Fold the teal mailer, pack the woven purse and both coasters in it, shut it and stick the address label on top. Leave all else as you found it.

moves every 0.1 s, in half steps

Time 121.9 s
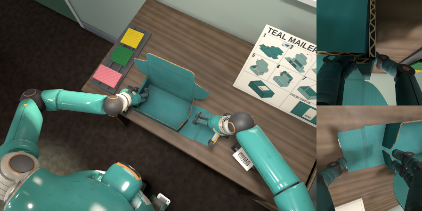C572 R529732298471594517419466549081t500450645i512548647m488548647e569658219 L462750346531578554414499551005t500509644i512487647m488488647e369704321

R506532500 Lt500502500i500499500m500499500
R508536500 Lt500503500i500497500m500497500
R510534500e498512502 L498502502t500504500i500496499m500496500
R508530500e498508502 Lt500508500i500492499m500491499
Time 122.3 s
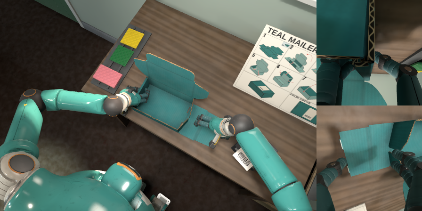C572 R531739298471594517419466549081t500450645i512548647m488548647e569661220 L462751346531578554414499551013t500513644i512483647m488484648e369704321

R504524500 L498494500t500517501i500486499m500485499
R502518498 L496488494t500519501i500484499m500484499
R502506500 L492470490i500489500
L489454484
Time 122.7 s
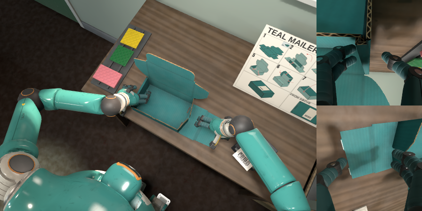C572 R532742298471594517419466549081t500450645i512548647m488548647e569663220 L460746344531578554414499551047t500532645i512468646m488468646e368702321

L487444477m500498500
L485440477e495472514
L489442478496502500500e493468516
L495452480488506498500
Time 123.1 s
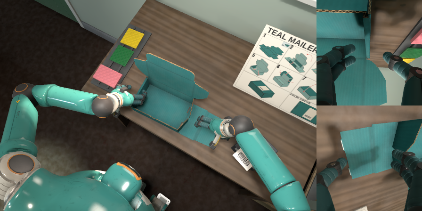C572 R532742298471594517419466549081t500450645i512548647m488548647e569663220 L458733339532579552415501552049t500534645i512467647m488467646e367697324

L503462482476510495500
L511476484464514493500
L519484487458516492500
L521488487458516492500
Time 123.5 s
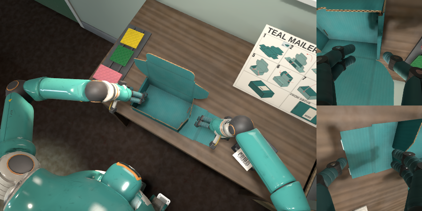C572 R532742298471594517419466549081t500450645i512548647m488548647e569663220 L461728335541588526421520558049t500534645i512467647m488467646e364692325

L531498485460512500500t500492500i500509500m500508500
L545512484463506512500t500489500i500512500m500512500
L559526482469500525500t500489500i500512500m500512500
L563536485475498531500t500499500i500502500m500501500
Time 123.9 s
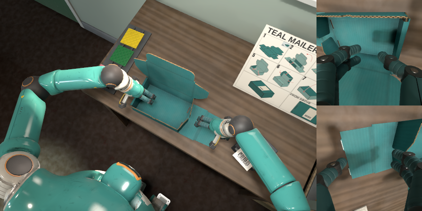C572 R532742298471594517419467549081t500450645i512548647m488548647e569663220 L469731332534594503421527555030t500524645i512477647m488477647e377692328

L551544488483498527500t500495499i500505499m500504499
L530552493491498516500t500499500i500501500m500501500
L516558499496498506500t500494499i500505499m500505499
L508560500t500499500i500502500m500502500
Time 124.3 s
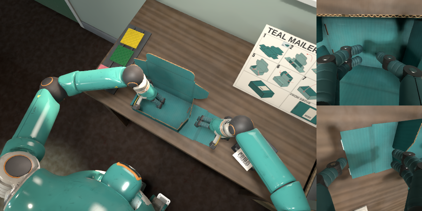C572 R532742298471594517419466549081t500450645i512548647m488548647e569663220 L477742330520598494417521551024t500521645i512480646m488479646e391696328

L506556500500500500500t500498500i500502500
L504550502t500494499i500505499m500505499
L502544500t500500501i500501500m500500501
L500540500t500496499i500504499m500504499
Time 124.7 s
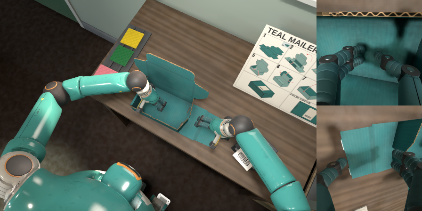C572 R532742298471594517419466549081t500450645i512548647m488548647e569663220 L478754330520598494417521551017t500517645i512484646m488482646e392700326

L500528502t500502501i500498501m500499501
L500518500t500504502
Lt500506503
Lt500508504
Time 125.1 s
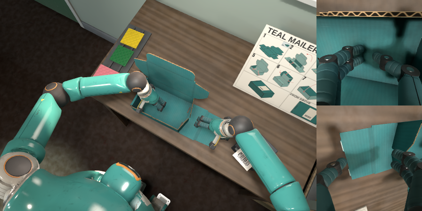C572 R531742297471594517419466549081t500450645i512548647m488548647e569663220 L477755331520598494417520551015t500514643i512483647m488482647e392701325

Lt500509504
Lt500510505
Lt500510505
R504498504 Lt500511505
Lt500512505
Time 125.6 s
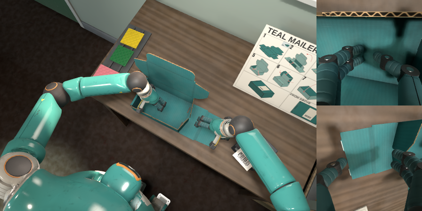C572 R532742298471594517419466549081t500450645i512548647m488548647e569663220 L478755330520598494417520551016t500515644i512483647m488482647e392701325

Lt500512505
Lt500513505
Lt500513505
R504502502 Lt500514505
R514516507500498500500 L500522500
R523532513500494500500 Lt500515504
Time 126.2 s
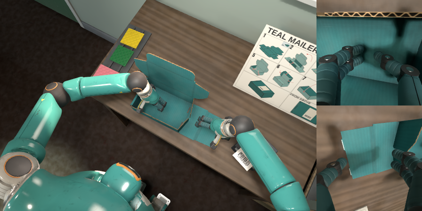C572 R533743298471594517419466548081t500450645i512548647m488548647e569664220 L478754330520598495417520551017t500517645i512483647m488482647e392701325

R521536513500494500500 L498524500
R516530511500496500500 L498526500t500516504
R510524506
R504518504
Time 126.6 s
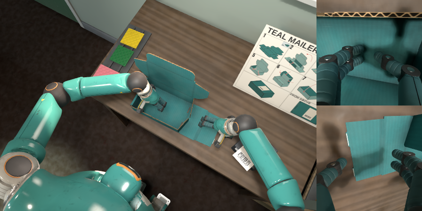C572 R536750300470594516418466545081t500450645i512548647m488548647e568669222 L478754330520598495417520552018t500517644i512483647m488482647e392701325

R502510504 Lt500517505
hold
R502504502
hold
Rt500500501
R500502502500498500500
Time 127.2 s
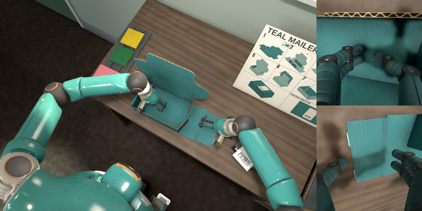C572 R536751300470594516418467546080t500451645i512548647m488548647e567670223 L478754330520598495417520552018t500517644i512483647m488482647e392701325

hold
R498502504
R490502510
R479502515 Lt500517505
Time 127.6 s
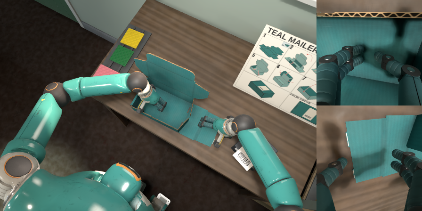C572 R535751300471594515417467545080t500450646i512548647m488548647e567670223 L478754330520598495417520552018t500517644i512483647m488482647e392701325

R475502517
R475502515t500501500
R484502511
R490502508
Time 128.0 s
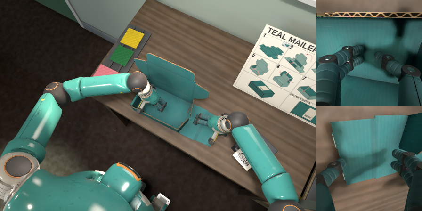C572 R531751303471594515417467545082t500449646i512548647m488548647e566670226 L478754330520598495417520552018t500517644i512483647m488482647e392701325

R494502506t500502500 Lt500517505
R494500506t500503500e500494502
R494492506t500504500
R494484506500500500500t500506500
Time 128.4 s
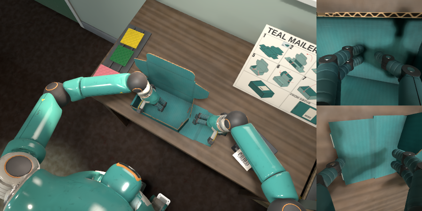C572 R531750303471595515417467545084t500447645i512548647m488548647e566669227 L478754330520598495417520552018t500517645i512483647m488482647e392701326

R490476508498500496500
R486474509496500494500t500508500
R481474513494500490500
R477476515493500488500t500510500
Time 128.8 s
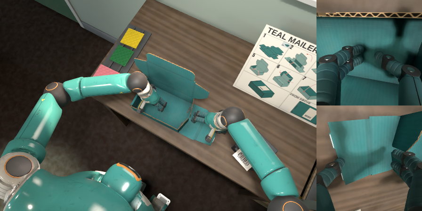C572 R529745304477597513415474546085t500446645i512548647m488548647e565664230 L478754330520598495417520552019t500518645i512483647m488482647e392701326

R473478515492500490500t500511500
R473480517496500494500t500512500
R473482517500500500500t500513500
R473482515502500506500t500513500
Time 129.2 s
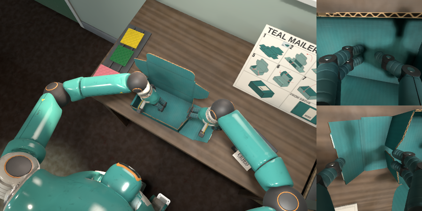C572 R525740306484598509414481547083t500447645i512548647m488548647e562661235 L478754330520598495417520552019t500518645i512483647m488482647e392701326

R477480513504498508500t500513500
R486482509504498510500t500513500
R502482500505500512500t500511500
R524484491507502514500t500499501e522496461
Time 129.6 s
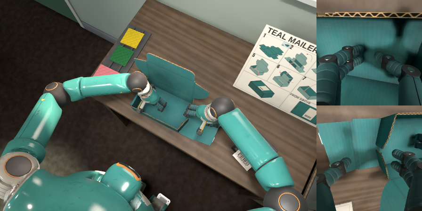C572 R523736307478597512415475546071t500460645i512548647m488548647e563660234 L478754330520598495417520552018t500517645i512483647m488482647e392701326

R541496482509500518500t500493501 Lt500516505
R549514474511500520500t500492501
R553530474513500523500t500494500
R549540478515500527500
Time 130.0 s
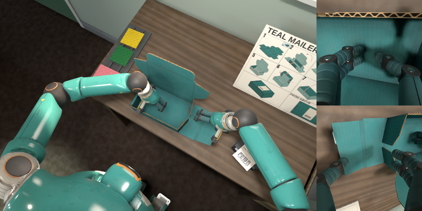C572 R531736303466592518419461544078t500453646i512548647m488548647e569664221 L478754330520598495417520552018t500518645i512483647m488482647e392701325

R535546485515500529500 Lt500516504
R524546491515500527500
R512528496509500516500
hold
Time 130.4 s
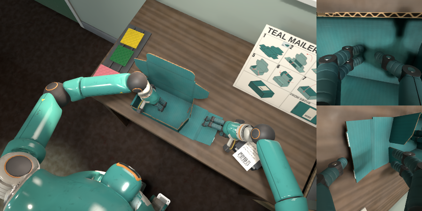C572 R537745299448580528429441538080t500451646i512548647m488548647e570675212 L478754330520598495417520552019t500518644i512483647m488482647e392701325

R500502504 Lt500515505
hold
hold
hold
R500504502
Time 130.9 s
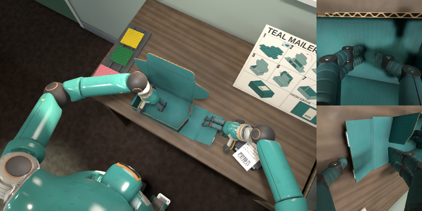C572 R537745299448580528429441538080t500451646i512548647m488548647e570675212 L478754330520598495417520552018t500518644i512483647m488482647e392701325

R500506502
hold
hold
Lt500515505
hold
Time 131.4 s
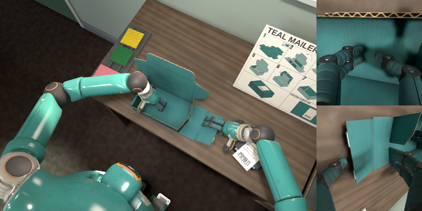C572 R537746299448580528429441538080t500451646i512548647m488548647e570676212 L478754330520598495417520552018t500517644i512483647m488482647e392701325

R496504506502500504500
R483508515506500510500e496512506 L498526500
R471510523507500514500 L498528500
R465506525505500512500
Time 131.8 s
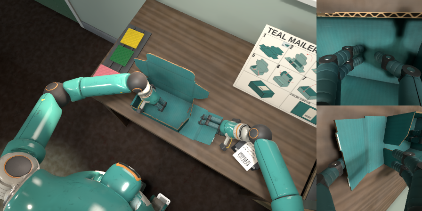C572 R532747302442575531434434536080t500450646i512548647m488548647e569678214 L478754330520598495417520552018t500517644i512483647m488482647e392701325

R465504525506500510500
R465500523506500508500t500501500
R465500521504500508500
R467500523504500506500
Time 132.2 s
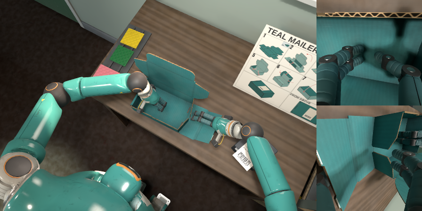C572 R524747307437570534438429533080t500451646i512548647m488548647e567682216 L478754330520598495417520552018t500517644i512483647m488482647e393701325

R469498523502500504500
R467494521
R465486521500500500500t500502500e497486522
R467476521498500498500
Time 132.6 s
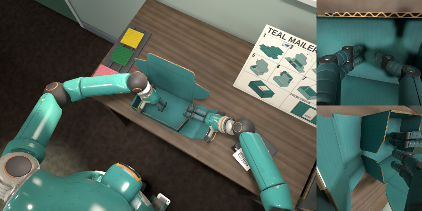C572 R517744310437570534439428533082t500449645i512548647m488548647e566682220 L478754330520598495417520552018t500517644i512483647m488482647e393701325

R471466519498500496500t500503500
R469462519t500504500
R473462519502500504500t500497500i500507500m500508500
R481466515505500512500t500490500i500513500m500513500
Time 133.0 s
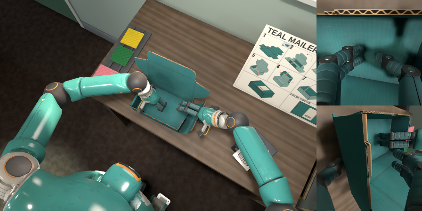C572 R511736314436569534439428533090t500445645i512552647m488552647e566678224 L478755330520598495417520552018t500517644i512483647m488482647e393701326

R488470509509500520500t500489500 Lt500515505
R494476506513500525500t500493500
R500484504515500529500t500497500
R504490502517500531500e493550476
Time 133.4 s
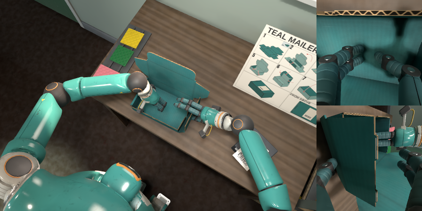C572 R510731315425552540455414525111t500432644i512560647m488560647e566685220 L478754330520598495417520552018t500517644i512483647m488482647e393701326

R506492500517500531500t500502501e491552476
R506494500517500531500t500504501e485556477
R506498500515500527500t500506501
Rt500506501
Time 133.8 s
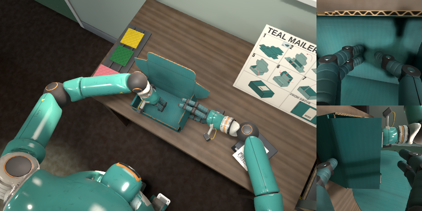C572 R511729314416531545473405515110t500433645i512561647m488561647e563696215 L478754330520598495417520552018t500517644i512483647m488482647e393701325

R502502502502500504500t500507501
hold
Rt500507502
R510504498
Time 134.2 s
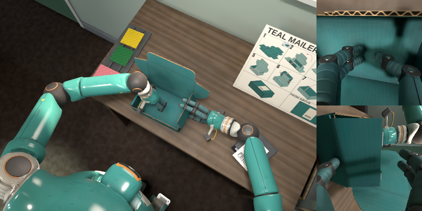C572 R511729314416530545473405514106t500437645i512561647m488561647e563697215 L478754330520598495417520552018t500517644i512483647m488482647e393701325

R533512485t500506501e501514480
R553518472498502500500e503514470
R561520469498502498500
R563514469498500494500t500498500i500495500m500494500
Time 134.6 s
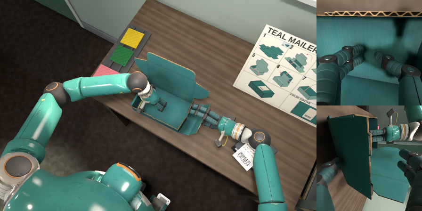C572 R522732308417532546472405515102t500442646i512560647m488560647e563698210 L478754330520598495417520552018t500517644i512483647m488482647e393701325

R561514469494500492500t500496500i500489500m500489500
R561508469493500488500i500489500m500489500
R561506469491500486500i500489500m500489500e519466481 L498528500
R557510472489500482500i500489500m500489500e519464487
